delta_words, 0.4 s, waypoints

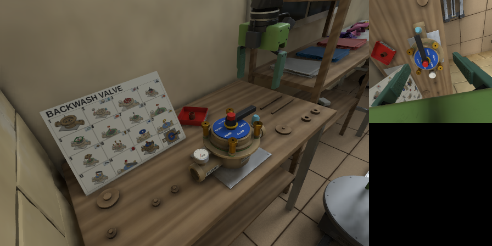R 182 233 522, 0 100 0, 60 0 -80, 104. Base. Camera 529, -6 57 82, 99 11 0

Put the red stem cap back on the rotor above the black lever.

done
